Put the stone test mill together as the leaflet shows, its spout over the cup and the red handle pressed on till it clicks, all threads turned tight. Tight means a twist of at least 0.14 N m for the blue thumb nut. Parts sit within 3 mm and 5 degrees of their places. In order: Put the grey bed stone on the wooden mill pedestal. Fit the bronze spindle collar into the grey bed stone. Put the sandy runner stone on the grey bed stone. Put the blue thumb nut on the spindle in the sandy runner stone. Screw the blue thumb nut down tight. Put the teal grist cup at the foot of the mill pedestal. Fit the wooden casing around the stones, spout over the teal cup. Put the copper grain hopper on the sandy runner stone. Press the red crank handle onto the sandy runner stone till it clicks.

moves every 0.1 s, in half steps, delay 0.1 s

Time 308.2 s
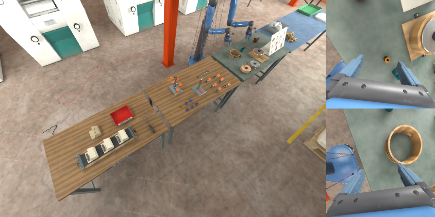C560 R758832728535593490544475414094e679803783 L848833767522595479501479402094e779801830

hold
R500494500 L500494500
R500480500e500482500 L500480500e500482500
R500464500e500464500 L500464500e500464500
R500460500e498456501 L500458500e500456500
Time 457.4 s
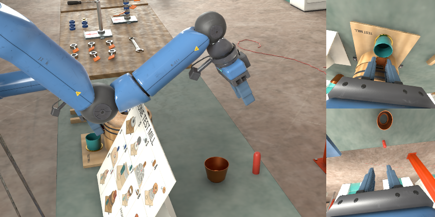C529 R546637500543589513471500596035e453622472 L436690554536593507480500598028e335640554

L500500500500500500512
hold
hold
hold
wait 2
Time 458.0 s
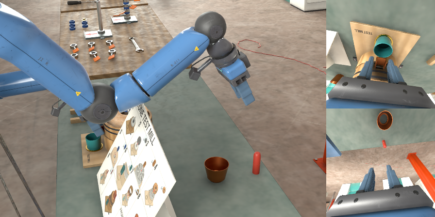C529 R546637500543589513471500596035e453622472 L436691554536593507480500598040e335640554

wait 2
R493512504501510504540 L490478499
R486526511502520509540 L478454496
R483536514503528511540 L463438497
R481540513503532511540 L450434500
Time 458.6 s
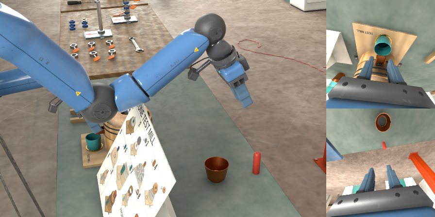C529 R545640501541591510478499598035e452622473 L434686553536593507480500598040e333640554

R480542511501534511540 L445444502
R480544511502534509540 L449460503
R482546511502536509534 L468478503
R484546510500536508500
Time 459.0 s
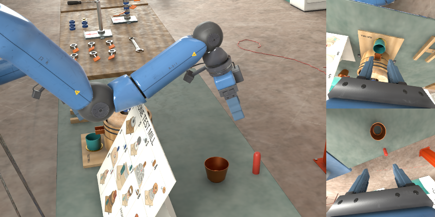C529 R541649504535594502504496600075e450623476 L423673554537593507480500598040e323637555

R484544510498534506500
R483544509498534506500
R481546509498536506500
R481544509497536503500
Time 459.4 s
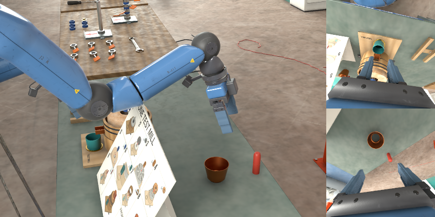C529 R537660506529595492531498595094e449623479 L421673554536593507480500598040e322637555

R479542508496536501500
R481542509496536499500
R482544511496534499500
R483544509494534498500
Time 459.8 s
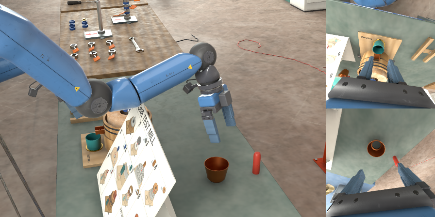C529 R533670508525595482556501583094e448623482 L421673554536593507480500598040e322637555

R482542511493534496500
R482542511493536494500
R483544509493536494500
R488542507494534492500
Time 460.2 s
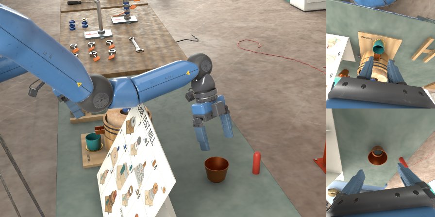C529 R529680511521593471576503564094e448621486 L421673554536593507480500598040e322637555

R493538502494528492500
R497532495496522493500
R499518496497514495500
hold
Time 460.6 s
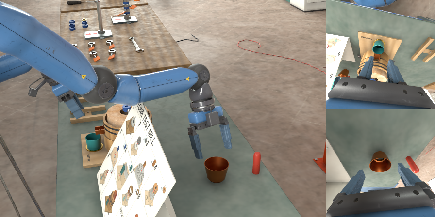C529 R527688511519591463589500546094e451618490 L421673554536593507480500598040e322637555

hold
hold
R504514495
R508530488502500501500
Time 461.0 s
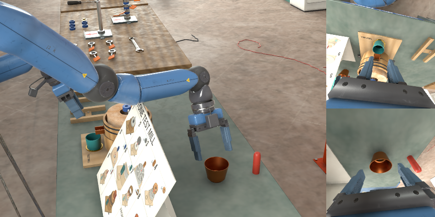C529 R527689511519590462590500544094e451617490 L421673554536593507480500598040e322637555

R507532485
R506530487
R505522489
R502514492
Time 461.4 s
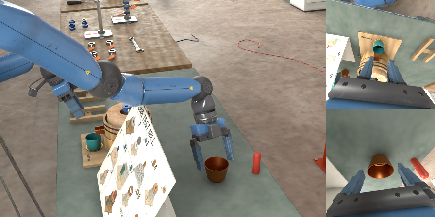C529 R529697507518591462590500544094e455614491 L421673554536593507480500598040e322637555

hold
R500502500
R500500500500500500475
hold
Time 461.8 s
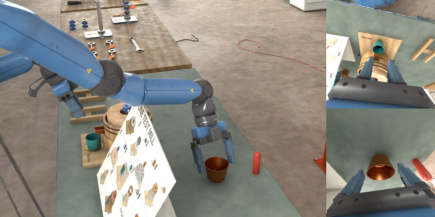C529 R529698507519591462590500544094e455614491 L421673554536593507480500598040e322637555

hold
hold
hold
hold
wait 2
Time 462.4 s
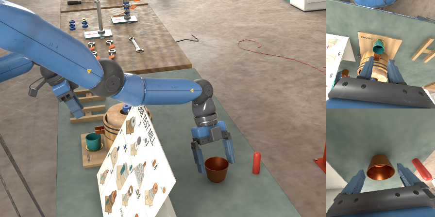C529 R529698507518591462590500544084e455614491 L421673554536593507480500598040e322637555

hold
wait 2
R500500500500500500495
hold
hold
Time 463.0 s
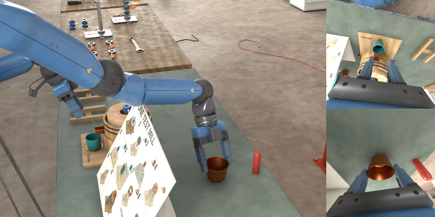C529 R529698507518591462590500544073e455613491 L421673554536593507480500598040e322637555

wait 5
R502500501
hold
hold
R502480501500492500500
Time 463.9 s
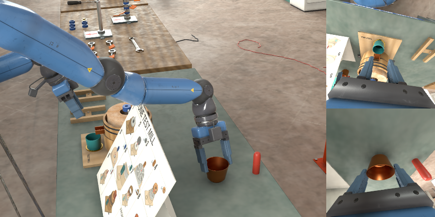C529 R529698507518591462590500544073e456613491 L421673554536593507480500598040e322637555

R502458501500484500500
R499448502500474500500
R498446506500466500500
R495448509500464500500
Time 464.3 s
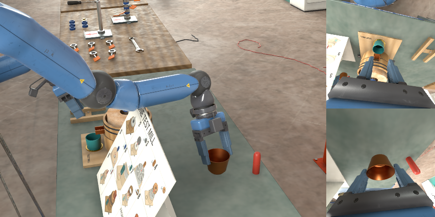C529 R529689508524591466582500557073e449620487 L422673554536593507480500598040e322637555

R493450515500464500500
R494452521500464500500
R490456526498464499500
R484462531498464499500
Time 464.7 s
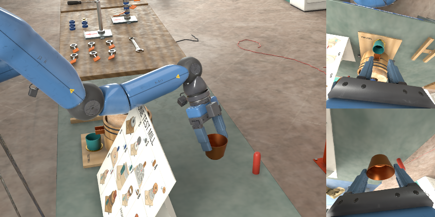C529 R528678512532591474563500578073e442626484 L421673554536593507480500598040e322637555

R481466536500464500500
R478470539500462500500
R477474541500462500500
R475482543500464500500
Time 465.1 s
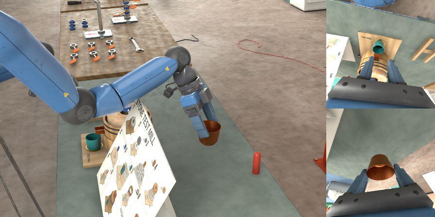C529 R523671520539591484538500593073e437629483 L421673554536593507480500598040e322637555

R474484544500464500500
R472488546500464500500
R472488546500464500500
R470488543500464500500
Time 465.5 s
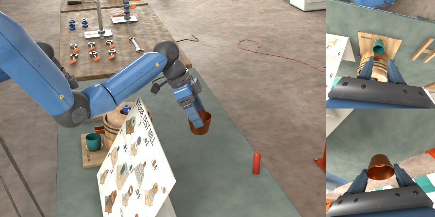C529 R518668530542591495511500599073e433631483 L421673554536593507480500598040e322637555

R468488543500462500500
R466488542502462501500
R466486542502464501500
R465486540500464500500
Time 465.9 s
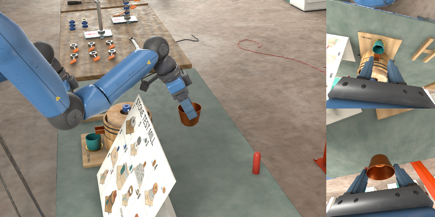C529 R510665539541591508482500598073e429632483 L421673554536593507480500598040e322637555

R462486537500464500500
R461484534500464500500
R459482532500464500500
R455482530500462500500
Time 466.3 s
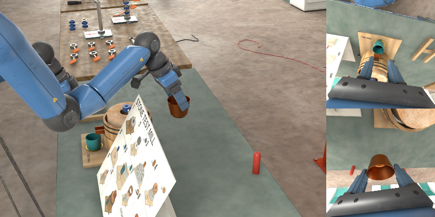C529 R502662547538591519455500590073e426633483 L421673554536593507480500598040e322637555

R455482526499462502500
R453482524499464502500
R452482521500464500500
R451482517500464500500
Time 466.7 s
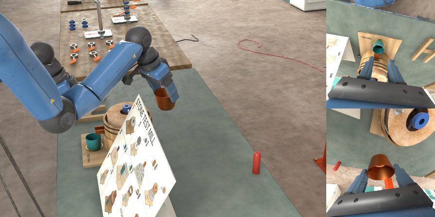C529 R492658553530591528432500573073e424634482 L421673554536593507480500598040e322637555

R450482514500464500500
R448482514500462500500
R448482514500462500500
R448484512500464500500
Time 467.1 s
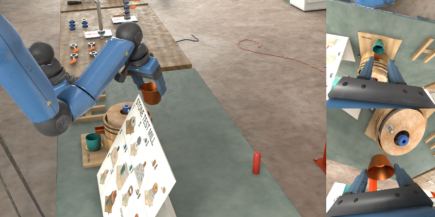C529 R479654557520591537412501548073e420635481 L421673554536593507480500598040e322637555

R447486509499464502500
R446490507499464502500
R446494507500462500500
R448504505502462501500
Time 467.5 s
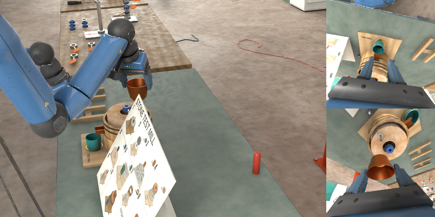C529 R469652559511591540403500525073e419636480 L421673554536593507480500598040e322637555

R453514505502464501500
R466528502500470500500
R483534501500478500500
R494522500500488500500
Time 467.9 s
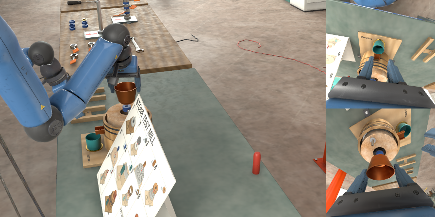C529 R459657559499591542400500498073e416637477 L421673554536593507480500598040e322637555

hold
hold
hold
R500508500
R502518499499500502500
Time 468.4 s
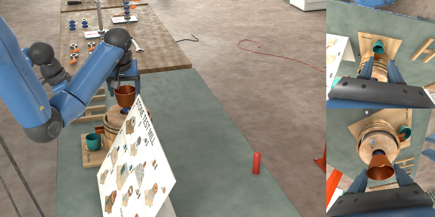C529 R459658559499591542400500496073e415637477 L421673554536593507480500598040e322637555

R502526499
R500530500502500501500
R500528500
R500520500
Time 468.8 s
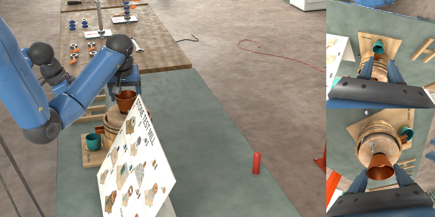C529 R460664559498591542400499496073e415638476 L421673554536593507480500598040e322637555

hold
hold
R498500499498500499513
hold
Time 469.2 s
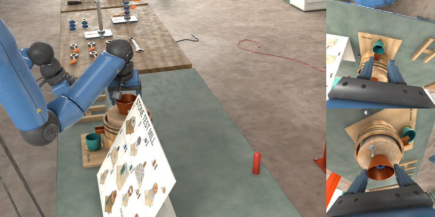C529 R460666559498591542400500496073e414638475 L421673554536593507480500598040e322637555

R500500500
hold
hold
R500500500
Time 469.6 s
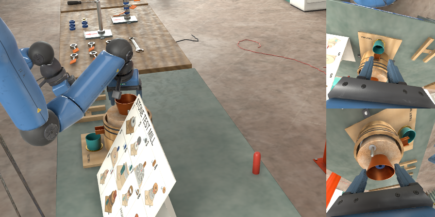C529 R460666559498591542400500496084e414638475 L421673554536593507480500598040e322637555

hold
hold
R501476490
R502454478
R513450471502506501500
